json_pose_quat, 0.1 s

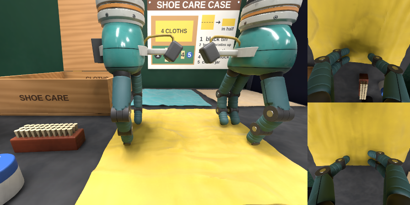R 379 -152 24, 1 0 -100, 100 3 1, 43, tips 0 -31 146, 12 29 147, -12 30 147. L 377 41 26, 3 -1 -100, -100 -4 -3, 43, tips 0 31 146, 12 -30 147, -12 -30 147. Base. Head 0 17. Camera 182 0 125, 96 0 -29, 0 -100 0
{"right": {"position": [0.379, -0.152, 0.024], "rotation": [0.004, 0.697, 0.717, 0.005], "gripper": 0.043, "thumb": [0.000, -0.031, 0.146], "index": [0.012, 0.029, 0.147], "middle": [-0.012, 0.030, 0.147]}, "left": {"position": [0.377, 0.041, 0.026], "rotation": [0.007, -0.722, 0.692, -0.012], "gripper": 0.043, "thumb": [0.000, 0.031, 0.146], "index": [0.012, -0.030, 0.147], "middle": [-0.012, -0.030, 0.147]}, "base": [0.000, 0.000, 0.000], "head": [0.000, 0.299]}

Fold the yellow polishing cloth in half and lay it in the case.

{"right": {"position": [0.380, -0.152, 0.022], "thumb": [0.000, -0.030, 0.146]}, "left": {"position": [0.376, 0.041, 0.023], "rotation": [0.007, -0.722, 0.692, -0.011], "thumb": [0.000, 0.030, 0.146]}, "head": [0.002, 0.297]}
